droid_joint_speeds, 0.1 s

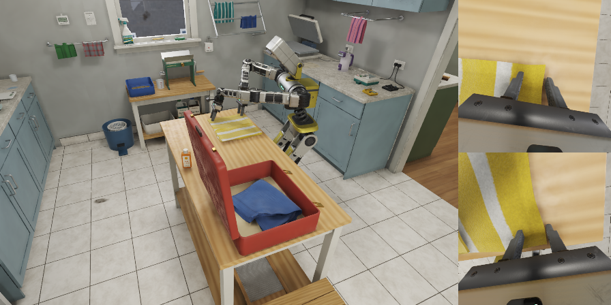R joints 102 45 -111 124 82 -68 -113, 381 -135 871, 15 9 -98, 23 -97 -5, 45. L joints 89 -20 -105 30 82 -71 -123, 603 -84 871, 37 7 -93, 7 -100 -5, 45. Torso joints 358. Base. Camera 750 1787 1818, -12 -82 -56, -99 15 -1

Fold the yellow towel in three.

[-0.06, -0.04, -0.03, 0.00, -0.09, 0.03, 0.06, 0.59, -0.02, 0.01, 0.00, 0.01, -0.02, 0.02, 0.00, 0.59, 0.000, 0.000, 0.000, 0.00]
